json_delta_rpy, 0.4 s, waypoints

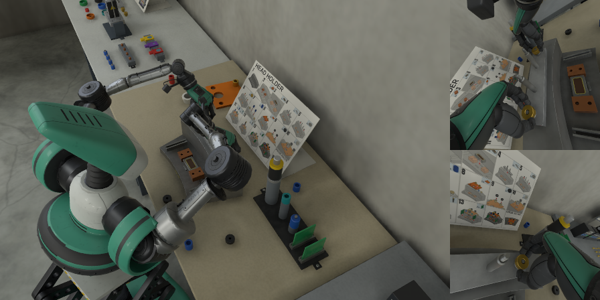R 528 -80 162, 2 0 -100, 59 -80 1, 30, tips 12 25 124, 25 69 125, 7 71 125, -10 42 58, -22 39 53. L 602 115 162, 0 0 -100, -20 98 0, 25, tips 17 -26 124, 24 -66 125, 6 -67 125, -10 -43 56, -22 -42 51. Base. Camera -130 -701 1168, 49 46 -74, 68 -73 -1

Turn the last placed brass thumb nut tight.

{"right": {"position": {"x": 0.2, "y": -0.3, "z": -1.0}, "rotation": {"roll": -0.4, "pitch": 0.9, "yaw": 22.6}, "grip": 0.36, "thumb": {"thumb_x": 1.6, "thumb_y": -3.1, "thumb_z": 0.0}, "index": {"index_x": -0.6, "index_y": 1.9, "index_z": -0.1}, "middle": {"middle_x": 0.0, "middle_y": 1.2, "middle_z": 0.0}, "ring": {"ring_x": 0.0, "ring_y": -1.0, "ring_z": 3.5}, "little": {"little_x": 0.5, "little_y": 0.0, "little_z": 3.0}}, "left": {"position": {"x": 1.9, "y": -0.3, "z": -0.4}, "rotation": {"roll": -0.3, "pitch": -0.2, "yaw": 22.6}, "grip": 0.31, "thumb": {"thumb_x": -0.3, "thumb_y": 3.3, "thumb_z": 0.3}, "index": {"index_x": 0.1, "index_y": -2.9, "index_z": 0.4}, "middle": {"middle_x": -0.4, "middle_y": -2.8, "middle_z": 0.3}, "ring": {"ring_x": 0.0, "ring_y": 1.0, "ring_z": 1.0}, "little": {"little_x": 0.5, "little_y": 0.2, "little_z": 0.2}}, "base": {"forward": 0.0, "left": 0.1, "turn_left": 0.0}}
